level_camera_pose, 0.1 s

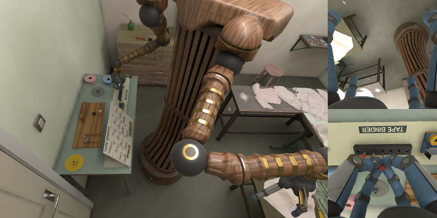R -295 1229 1156, -3 100 1, -69 -1 -72, 7, tips 0 -13 178, 14 0 178, 0 14 178, -13 0 179. L 535 737 191, 0 100 0, -91 0 -42, 195, tips 0 110 179, 110 0 179, 0 -110 179, -110 0 179. Base. Camera 1339, 8 79 60, 100 -10 0
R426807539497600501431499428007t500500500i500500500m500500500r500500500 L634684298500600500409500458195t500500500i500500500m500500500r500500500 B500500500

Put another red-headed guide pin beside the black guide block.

R426808539497600501431499428000t500511493i483499490m501484491r518500489
